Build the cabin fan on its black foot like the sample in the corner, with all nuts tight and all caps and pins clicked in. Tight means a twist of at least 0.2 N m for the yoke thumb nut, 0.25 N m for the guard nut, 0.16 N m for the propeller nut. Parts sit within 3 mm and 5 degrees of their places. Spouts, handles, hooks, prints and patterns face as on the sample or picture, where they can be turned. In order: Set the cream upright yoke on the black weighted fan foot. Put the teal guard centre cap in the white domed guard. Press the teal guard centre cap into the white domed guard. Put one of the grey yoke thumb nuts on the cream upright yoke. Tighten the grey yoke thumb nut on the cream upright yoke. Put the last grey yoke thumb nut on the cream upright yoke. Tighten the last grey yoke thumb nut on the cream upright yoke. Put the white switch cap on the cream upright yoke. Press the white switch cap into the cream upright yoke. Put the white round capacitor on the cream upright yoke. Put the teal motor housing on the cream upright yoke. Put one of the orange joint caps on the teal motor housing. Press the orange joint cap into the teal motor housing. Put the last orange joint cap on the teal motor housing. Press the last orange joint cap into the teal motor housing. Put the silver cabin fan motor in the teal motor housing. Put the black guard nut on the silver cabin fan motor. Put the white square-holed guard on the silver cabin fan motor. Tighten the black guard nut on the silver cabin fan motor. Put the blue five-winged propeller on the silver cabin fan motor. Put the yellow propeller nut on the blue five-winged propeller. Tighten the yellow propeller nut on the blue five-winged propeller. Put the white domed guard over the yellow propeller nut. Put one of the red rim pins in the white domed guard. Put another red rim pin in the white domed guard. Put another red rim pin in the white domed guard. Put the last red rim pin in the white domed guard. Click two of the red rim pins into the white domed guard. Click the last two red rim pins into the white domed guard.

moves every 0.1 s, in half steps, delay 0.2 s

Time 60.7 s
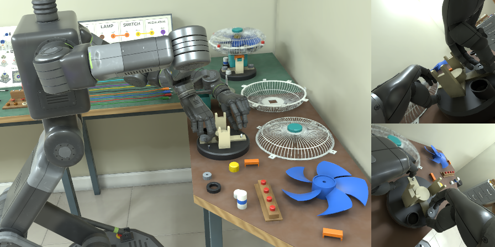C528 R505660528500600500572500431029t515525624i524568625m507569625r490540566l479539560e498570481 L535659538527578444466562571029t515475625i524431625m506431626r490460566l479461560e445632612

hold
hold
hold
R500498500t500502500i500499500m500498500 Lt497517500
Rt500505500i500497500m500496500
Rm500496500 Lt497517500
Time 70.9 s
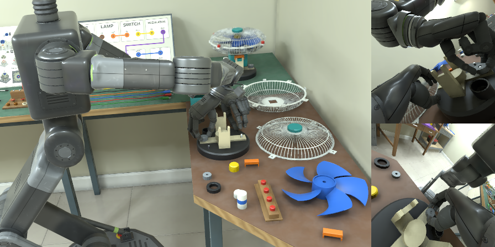C528 R505660528500600500402500481017t514530624i524562625m506562626r490542556l478542551e498587471 L535659538527578444466562571029t515475624i524431625m506431626r490460566l479461560e445633612

R499500497500604500500
R499500497501604498500
R499498497501596498500t504518494m499489495r500501500e474484415 Lt497516502
R498498499501562498500
hold
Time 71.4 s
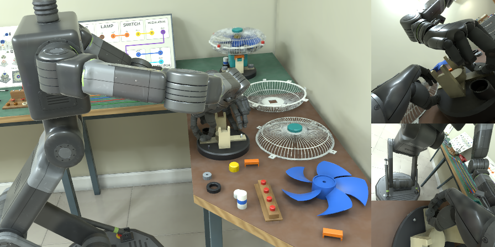C528 R505660528499600500427500568017t514530624i524562625m506562626r490542556l478542551e492586448 L535659538527578444466562571030t515476624i524431625m506431626r490460566l479461560e445633612

hold
hold
R498498499500500500500t502509498i499495499m500495498 Lt498516501
Rt499500500i500499500m500500501
Rt500499500i500501500m500501500
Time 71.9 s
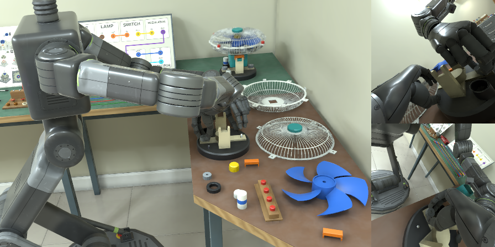C528 R505660528500600500441500580018t515529624i524563625m505562626r490543556l478542551e491586446 L535659538527578444466562571029t515475624i524431625m506431626r490460566l479461560e445633612

Rt500499500i500502500m500501500
Rt500499500i500502500m500502499
Rt500498500i500503500m500502500
Rt500497500m500503500
Rt500499500m500502500
Rt501500500m500503500r500499502l500499502
Rt501500500i500501500r500497504l501498503
R499498502500478500500m501501500r500497505l501498505 Lt498515501
R499498502500436500500r500499506l500499503
R499500502500406500500
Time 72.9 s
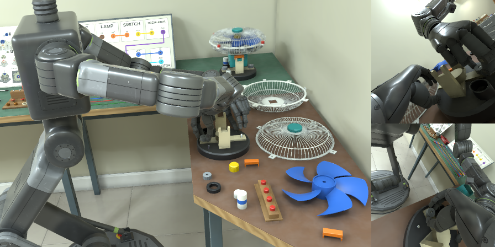C528 R505660528500600500439500579027t515526624i524567625m506568626r490541559l478540553e492586447 L535659538527578444466562571029t515475624i524431625m506431626r490460566l479461560e445633612

R499500502500398500500i499500500r500501503l500500502
R499498502500396500500r500500502
R499498502500394500500r500500502
R500498500498394499500l500500502
R500498500498396499500e505484578
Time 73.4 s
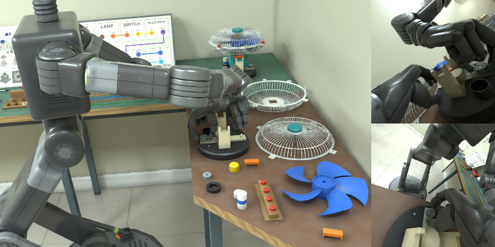C528 R505660528500600501400500508027t515526624i523568625m506568626r490540565l478539557e497588468 L535659538527578444466562571029t515475624i524431625m506431626r490460566l479461560e445633612

R498498499498396499500l501500501
R498498499498394499500l501500501
R498498499500396500500 Lt497516501
R500500500500396500500
R500500500500396500500
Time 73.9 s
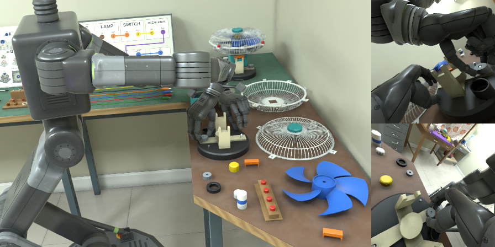C528 R505660528500600500436500423027t515526624i523568625m506568626r490540566l479539559e498584483 L535659538527578444466562571029t515475624i524431625m506431626r490460566l479461560e445633612

R497498501500396500500
R498498499500398500500e500464500
R498498499500398500500
R500498500500396500500
R500498500500396500500
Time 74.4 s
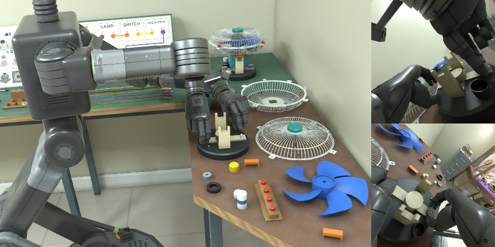C528 R505660528500600500525500403027t515526624i523568625m506568626r490540566l479539560e498576485 L535659538527578444466562571029t515475624i524431625m506431626r490460566l479461560e445633612

R498498499500420500500
R498498499500460500500 Lt497516500
hold
hold
hold
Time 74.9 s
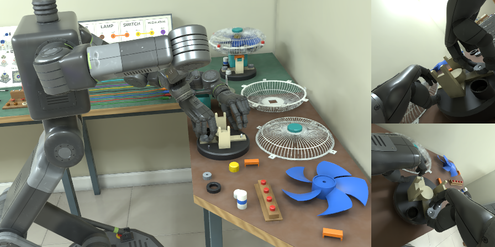C528 R505660528500600499579500438027t515526624i523568625m506568626r490540566l479539560e498571480 L535659538527578444466562571029t515475624i524431625m506431626r490460566l479461560e445633612

Rt500502500i500497500m500496499
Rt500504500i500495500m500494499 Lt498515502
Ri500495500 L498514504
Rt500499500i500495500m500495500
Ri500495500m500501500
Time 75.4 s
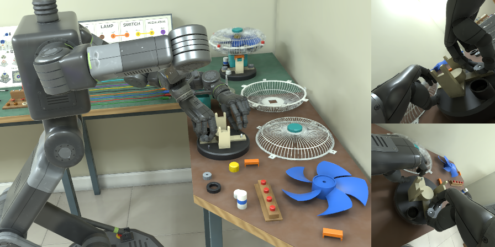C528 R505660528500600500578500438021t515528624i523564625m506563625r490540566l479539560e498571480 L535660538527578444466562571029t515475623i524431625m506431626r490460566l479461560e445633612

Rt501505499i500498499m500499499
Rt501513497i499495498m499495498r500500497l500500498
Rt501515497i499494498m499494498
Rr500500497l501500497 Lt497516502
Ri499492498m500494498r500500497
R498500499500506500500t501513496r500500497l501500498
